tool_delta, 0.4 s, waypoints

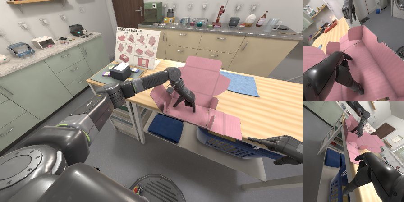R 454 475 147, -6 95 32, -62 -29 74, 71, tips 15 -12 123, 16 106 124, 6 43 74, -10 40 66, -21 39 60. L 181 490 389, -2 100 -8, -93 1 36, 71, tips 14 12 123, 15 -103 124, 6 -43 74, -10 -40 66, -22 -39 59. Base. Head 24 44. Camera 1353, -2 73 68, 100 3 0

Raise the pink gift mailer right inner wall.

R494485532491498504499t500500500i500500499m500500500r500500500l500500500 L500502511499501500485t500490503i501512503m500500500r500500500l500499500 B500500500
